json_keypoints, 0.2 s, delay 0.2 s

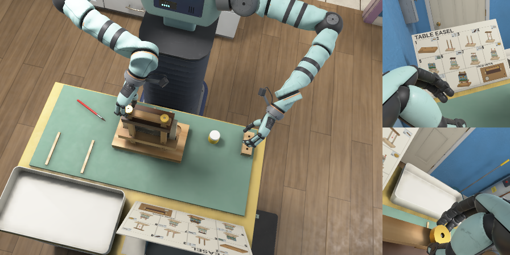R 542 -54 321, 0 0 -100, 88 -47 0, 25, tips 13 20 105, 20 56 105, 5 59 106. L 493 351 222, 19 -58 -79, -98 -15 -13, 34, tips 12 -16 104, 20 -62 105, 6 -63 105. Base. Camera 999 161 1312, -41 -1 -91, -21 97 9
{"right": {"points": [542.1, -54.0, 441.3, 521.9, -43.8, 321.3, 561.4, -65.0, 321.2], "thumb": [13.4, 20.1, 104.5], "index": [20.1, 56.3, 105.3], "middle": [5.3, 58.7, 105.7]}, "left": {"points": [470.7, 420.9, 316.3, 466.8, 346.8, 218.2, 520.0, 354.7, 225.0], "thumb": [12.2, -15.9, 104.4], "index": [20.2, -62.4, 105.1], "middle": [5.5, -63.2, 105.2]}, "base": [0.0, 0.0, 0.000]}

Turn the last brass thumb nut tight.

{"right": {"points": [540.7, -56.2, 441.4, 515.4, -66.7, 321.3, 566.2, -45.2, 321.5], "thumb": [12.4, 15.1, 104.5], "index": [20.2, 64.3, 105.4], "middle": [5.3, 62.7, 105.7]}, "left": {"points": [470.8, 419.2, 316.8, 466.5, 345.2, 218.6, 520.3, 353.2, 225.5], "thumb": [11.8, -15.6, 104.4], "index": [20.1, -61.8, 105.1], "middle": [5.5, -63.3, 105.1]}}
